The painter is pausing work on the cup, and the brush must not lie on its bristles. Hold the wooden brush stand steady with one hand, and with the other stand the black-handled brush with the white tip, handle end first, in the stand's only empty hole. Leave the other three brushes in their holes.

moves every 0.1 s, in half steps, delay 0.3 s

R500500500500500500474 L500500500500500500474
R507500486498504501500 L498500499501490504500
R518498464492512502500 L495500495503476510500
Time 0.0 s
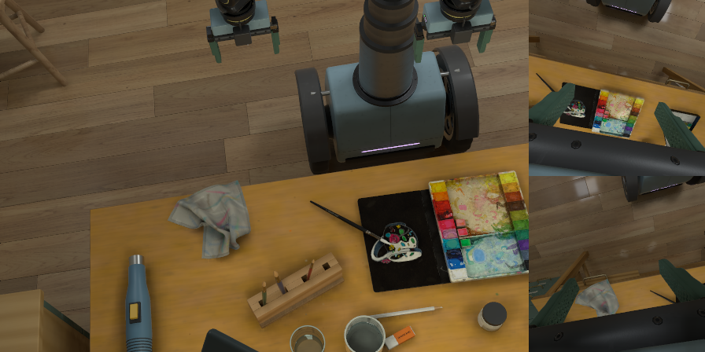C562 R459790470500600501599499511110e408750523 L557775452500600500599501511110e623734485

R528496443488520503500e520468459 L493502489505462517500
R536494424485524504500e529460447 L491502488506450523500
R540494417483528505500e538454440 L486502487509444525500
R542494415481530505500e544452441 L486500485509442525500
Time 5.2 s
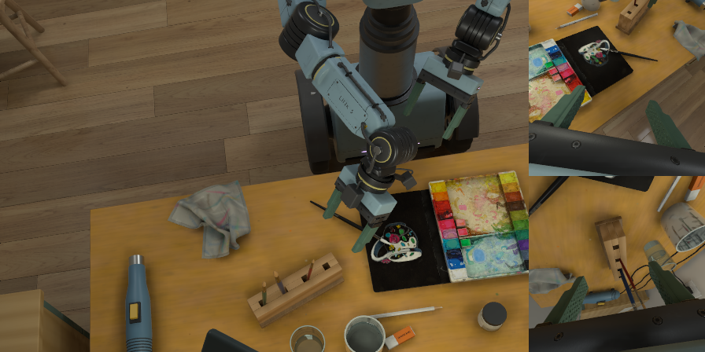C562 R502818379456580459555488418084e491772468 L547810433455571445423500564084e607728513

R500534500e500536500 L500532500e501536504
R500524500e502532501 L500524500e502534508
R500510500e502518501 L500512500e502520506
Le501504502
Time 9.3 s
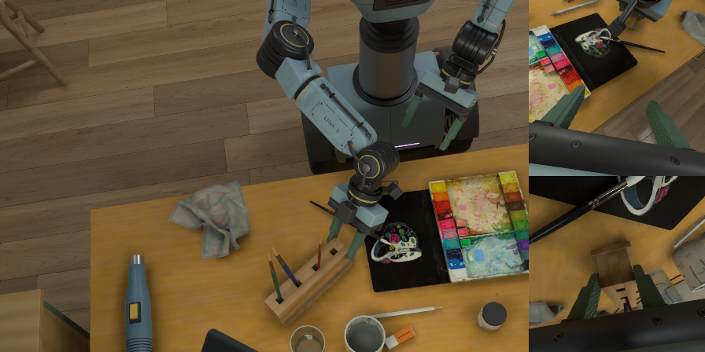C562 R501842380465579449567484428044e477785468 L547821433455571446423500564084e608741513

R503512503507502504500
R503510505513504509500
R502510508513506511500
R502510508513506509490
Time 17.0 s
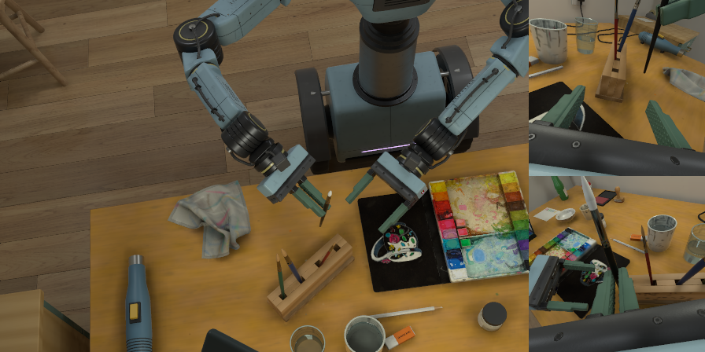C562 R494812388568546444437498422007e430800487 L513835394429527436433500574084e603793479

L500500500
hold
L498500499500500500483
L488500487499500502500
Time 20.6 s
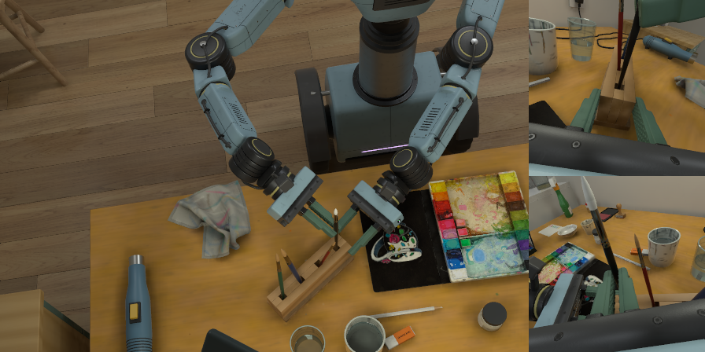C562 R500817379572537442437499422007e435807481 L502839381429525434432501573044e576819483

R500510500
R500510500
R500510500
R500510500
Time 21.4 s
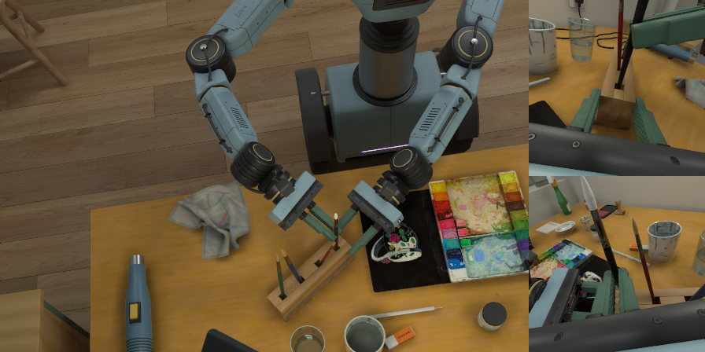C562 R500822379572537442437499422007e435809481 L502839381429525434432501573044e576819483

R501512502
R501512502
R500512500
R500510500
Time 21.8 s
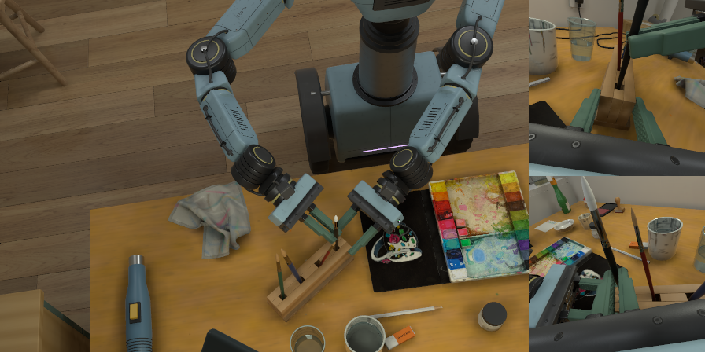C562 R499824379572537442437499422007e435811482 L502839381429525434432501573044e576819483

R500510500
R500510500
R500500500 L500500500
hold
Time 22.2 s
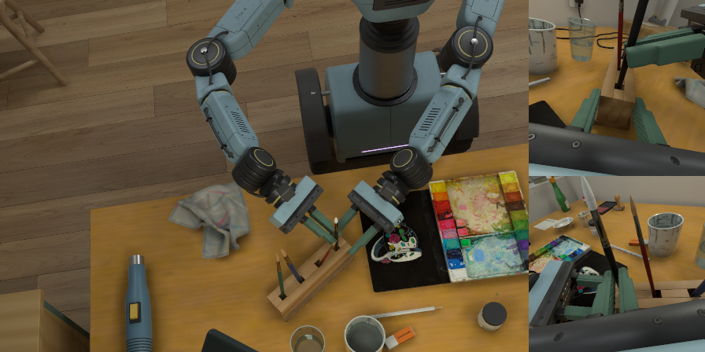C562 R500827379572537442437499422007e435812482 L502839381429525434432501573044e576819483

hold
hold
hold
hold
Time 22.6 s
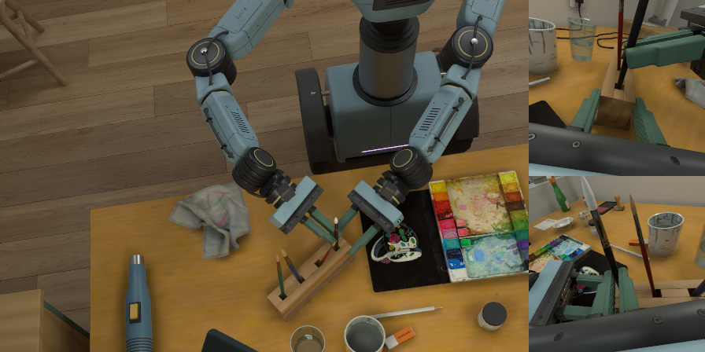C562 R500827379572537442437499422007e435812482 L502839381429525434432501573044e576819483

R500500500500500500515
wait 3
R498500501
R491498506
R481494515
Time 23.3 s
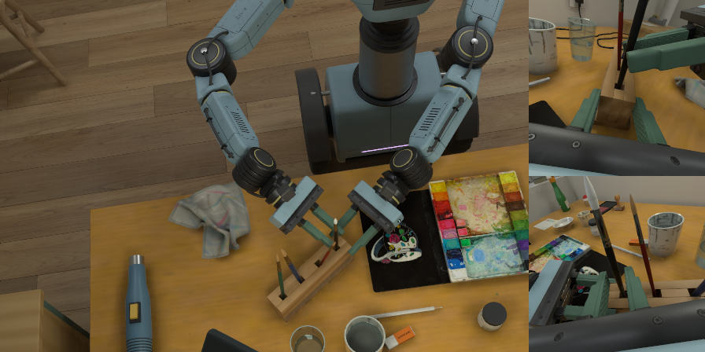C562 R500827379572537442437499422022e435812482 L502839381429525434432501573044e576819483

R469488525
R463484531 L500500500500500500512
R457478534
R459474533500500500538
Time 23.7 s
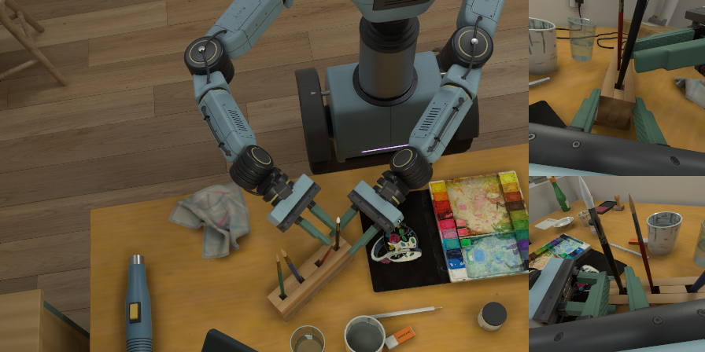C562 R497827381572537442437499422022e433812483 L502839381429525434432501573044e576819483

R461470531
R461470531 L502496499
R463468531 L509492504498500501500
R466466530 L516500514
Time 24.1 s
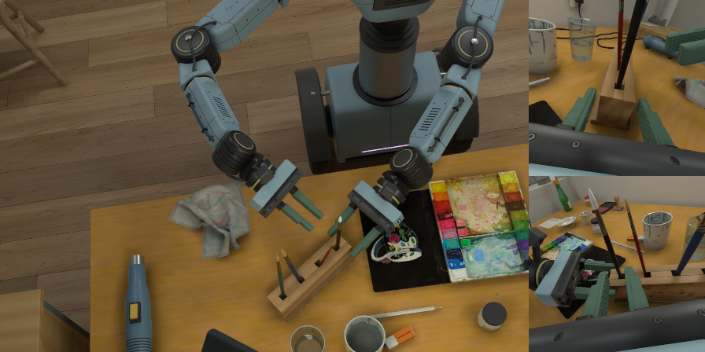C562 R489822388572537441437499422028e425810491 L502839381429525434432501573056e576819483

R469464525 L520510520
R471466522 L515514519502500499462
R476474519 L509508510
R485480512
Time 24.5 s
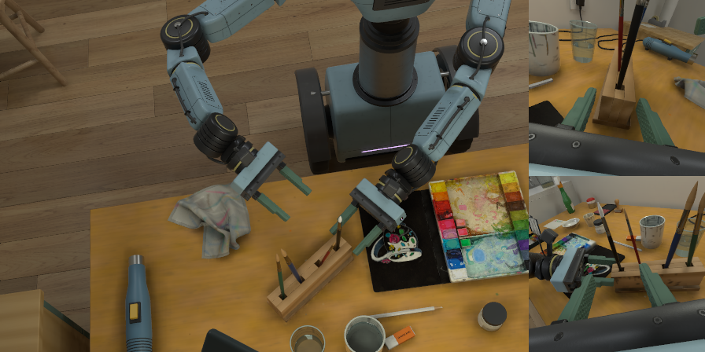C562 R481815395572537441437499422060e420808497 L503838383429524433432501573056e584818481

R491488506 L501500502
hold
hold
hold
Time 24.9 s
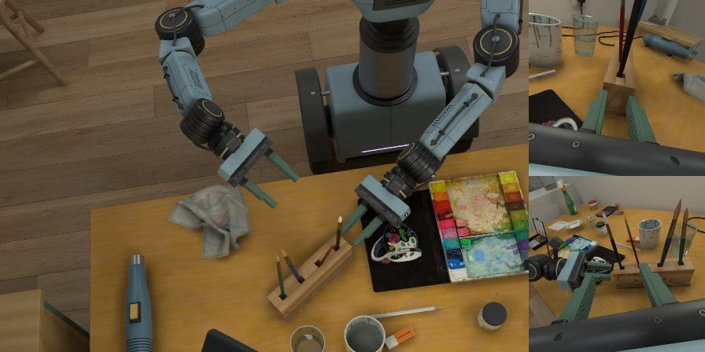C562 R475809399572537442437499422060e417806501 L506840385429524434432501573020e591815479

hold
L490496492
L484496486
L484500486
L488502487
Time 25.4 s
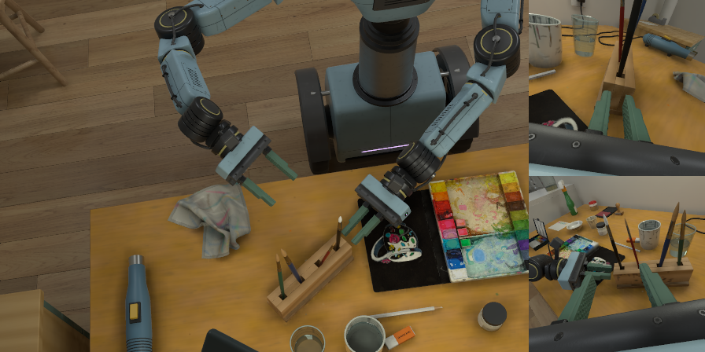C562 R475808399572537442437499422060e417806501 L506840385429524434432501573018e591814479

L489502490
L492504494
hold
L498502499
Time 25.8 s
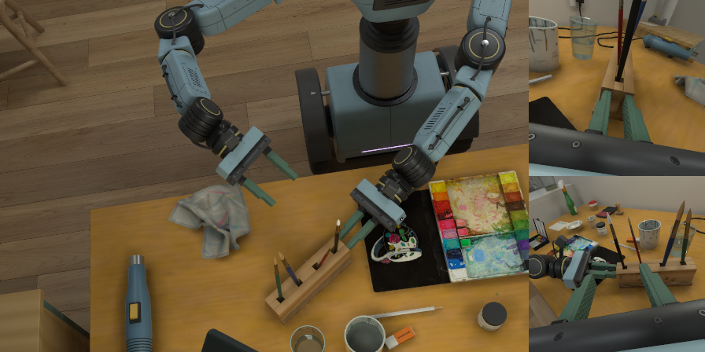C562 R475808399572537442437499422060e417806501 L503840382429524434432501573018e581819482

hold
hold
L508490506
L517488516
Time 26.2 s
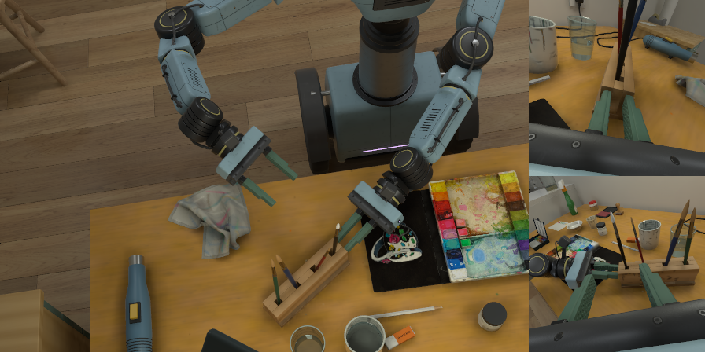C562 R475808399572537442437499422060e417806501 L502840381429524434432501573018e575819484

L525496523
R500500500 L521494525500502500540
L528488530500502500540
L540484535502500499540
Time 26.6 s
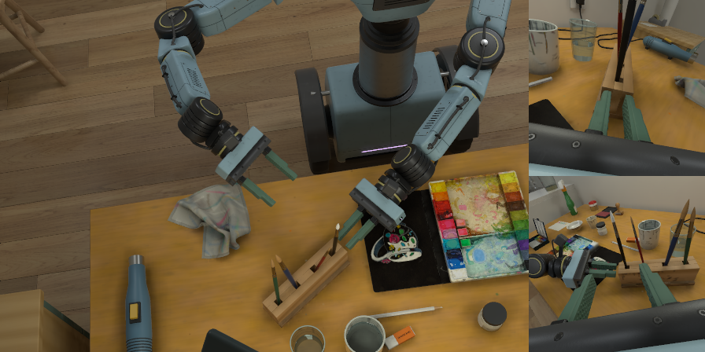C562 R475808399572537442437499422060e417806501 L503839383429524433432501573018e585817481

L547482537502500499534
L545480538e551434505
L543476538502500499500e554448509
L533476533e546458511
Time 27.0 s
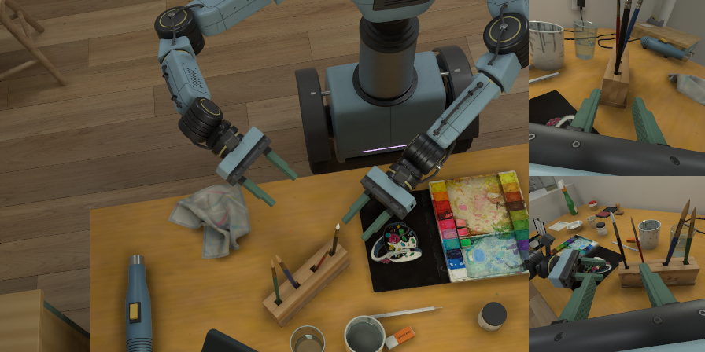C562 R475808399572537442437499422060e417806501 L510836389429524434432501573051e597801478

L517486518
hold
hold
hold
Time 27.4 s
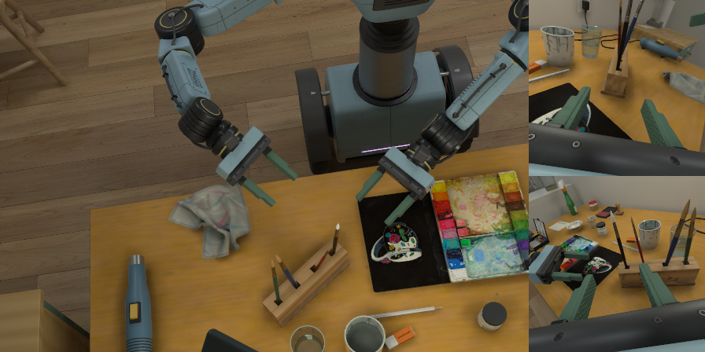C562 R475808399572537442437499422060e417806501 L519831397429524434432500573070e608788480

hold
hold
hold
hold
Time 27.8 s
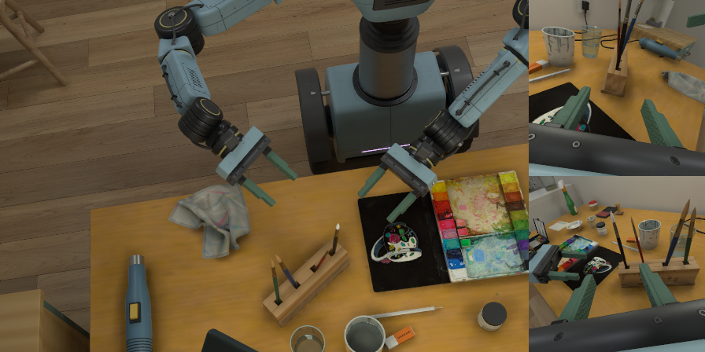C562 R475808399572537442437499422060e417806501 L519830398429525434432500573070e609787480

hold
hold
hold
hold
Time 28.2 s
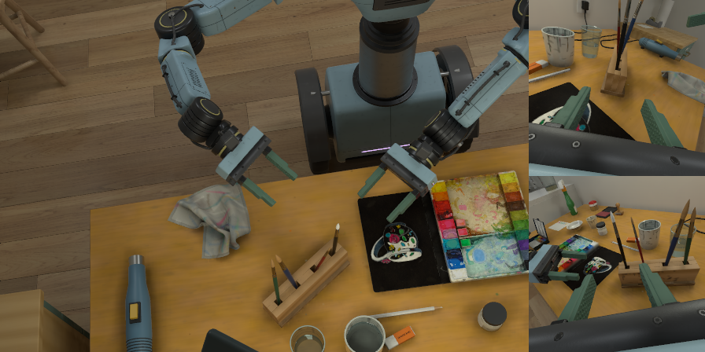C562 R475808399572537442437499422060e417806501 L519830398429525434432500573070e609787480

hold
hold
hold
hold
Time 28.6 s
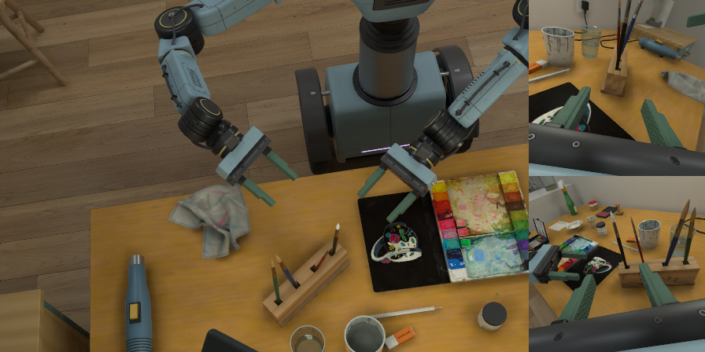C562 R475808399572537442437499422060e417806501 L519830398429525434432500573070e609787480

done
